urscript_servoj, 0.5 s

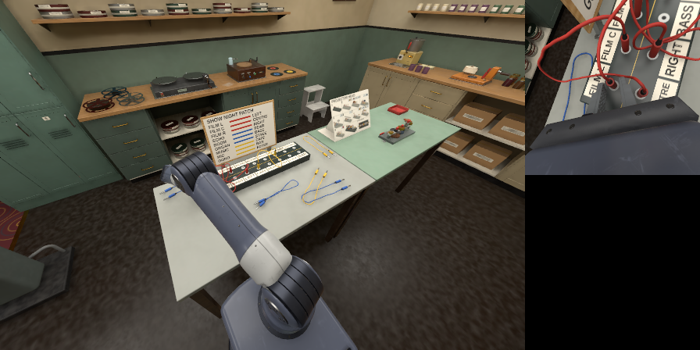R joints -16 71 48 -46 58 98, 724 47 73, 33 -54 -78, -85 -52 0, 26. Torso joints 584. Base. Head -31 45. Camera 11 112 762, 60 -37 -71, -52 -85 0
servoj([-0.2754, 1.2342, 0.8458, -0.7981, 1.0145, 1.7189])
rq_move(194)
set_torso([0.584])
set_base([0.000, 0.000, 0.0000])
set_head([-0.5486, 0.7874])

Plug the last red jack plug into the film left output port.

servoj([-0.3114, 1.1498, 0.8854, -0.7710, 1.0722, 1.7073])
set_base([0.000, 0.000, -0.0002])
